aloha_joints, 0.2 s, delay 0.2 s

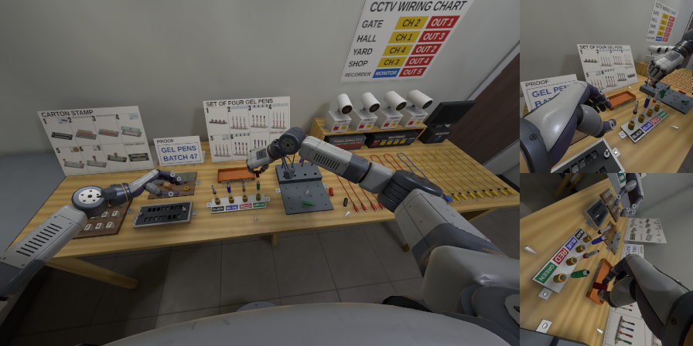R joints 59 33 -67 91 76 -54 -46, 593 -53 133, 33 1 -95, 4 100 2, 3, tips 15 33 125, 16 59 125, 6 44 71, -9 41 63, -21 40 57. L joints 15 60 -26 99 118 -35 -19, 532 241 154, 3 -73 -68, -92 25 -30, 24, tips 15 -27 124, 21 -66 126, 4 -66 126, -12 -67 122, -27 -69 109. Torso joints 725. Base. Head -7 49. Camera 128 -10 654, 66 -8 -75, -12 -99 0
[0.254, 1.047, -0.461, 1.724, 2.057, -0.606, -0.339, 0.25, 0.015, -0.027, 0.124, 0.021, -0.066, 0.126, 0.004, -0.066, 0.126, -0.012, -0.067, 0.122, -0.027, -0.069, 0.109, 1.026, 0.584, -1.161, 1.590, 1.327, -0.946, -0.809, 0.03, 0.015, 0.033, 0.125, 0.016, 0.059, 0.125, 0.006, 0.044, 0.071, -0.009, 0.041, 0.063, -0.021, 0.040, 0.057, 0.725, 0.000, 0.000, 0.000, -0.120, 0.849]

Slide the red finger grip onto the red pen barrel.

[0.255, 1.047, -0.462, 1.724, 2.056, -0.605, -0.338, 0.25, 0.015, -0.027, 0.124, 0.021, -0.066, 0.126, 0.004, -0.066, 0.125, -0.012, -0.067, 0.122, -0.027, -0.069, 0.109, 0.953, 0.629, -1.171, 1.828, 0.906, -0.801, -0.607, 0.00, 0.015, 0.038, 0.124, 0.016, 0.055, 0.124, 0.006, 0.044, 0.071, -0.010, 0.041, 0.063, -0.021, 0.040, 0.057, 0.725, 0.000, 0.000, 0.000, -0.119, 0.849]
